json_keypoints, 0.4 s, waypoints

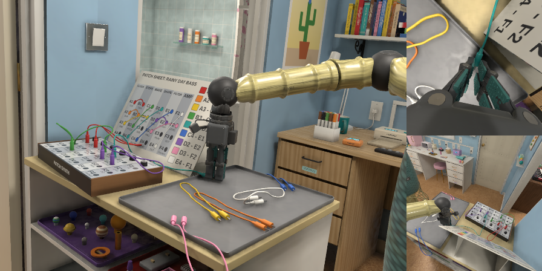R 747 -141 847, 1 1 -100, 50 -87 0, 11. Base. Camera -20 678 1217, 69 -68 -23, -69 -72 8
{"arm": {"points": [746.0, -141.7, 967.1, 739.4, -127.0, 847.2, 754.9, -154.1, 847.1]}, "base": [0.0, 0.0, 0.000]}

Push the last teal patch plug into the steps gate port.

{"arm": {"points": [745.1, -140.9, 969.9, 741.3, -131.0, 849.9, 751.3, -148.3, 849.9]}}
